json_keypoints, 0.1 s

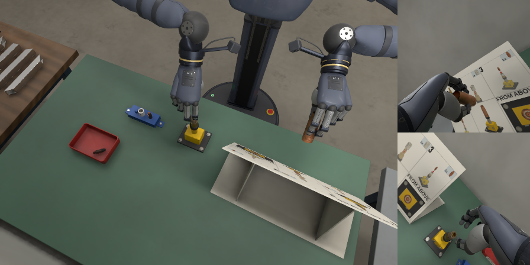R 536 -95 191, 0 0 -100, 99 17 0, 30, tips 15 25 124, 24 69 125, 6 69 125, -10 40 66, -21 39 60. L 519 219 244, 47 6 -88, -87 -12 -47, 20, tips 14 -28 123, 25 -63 125, 6 -62 125, -10 -43 56, -22 -42 51. Camera 909 49 830, -43 -15 -89, -33 94 0
{"right": {"points": [535.8, -94.9, 310.6, 511.4, -99.6, 190.7, 560.2, -91.0, 190.6], "thumb": [15.3, 24.5, 124.2], "index": [24.0, 69.3, 125.5], "middle": [5.9, 68.9, 125.2], "ring": [-9.9, 40.4, 66.0], "little": [-21.2, 38.9, 59.6]}, "left": {"points": [463.0, 212.2, 349.4, 501.9, 217.0, 234.2, 536.6, 221.7, 253.0], "thumb": [14.4, -27.6, 123.4], "index": [24.6, -63.0, 124.7], "middle": [6.1, -61.9, 124.6], "ring": [-9.7, -42.7, 56.0], "little": [-21.9, -41.9, 51.0]}}

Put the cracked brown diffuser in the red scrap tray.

{"right": {"points": [534.6, -94.6, 300.5, 510.2, -99.3, 180.5, 559.0, -90.7, 180.5], "thumb": [15.4, 24.8, 124.2], "index": [24.0, 68.8, 125.5], "middle": [5.9, 68.4, 125.2], "ring": [-10.0, 40.5, 66.0], "little": [-21.0, 38.8, 59.7]}, "left": {"points": [462.8, 212.0, 349.9, 508.3, 217.7, 238.3, 529.8, 220.7, 250.0], "thumb": [16.6, -45.1, 118.1], "index": [22.7, -53.2, 121.3], "middle": [5.8, -54.2, 121.2], "ring": [-10.2, -42.3, 56.1], "little": [-21.3, -41.1, 51.7]}}
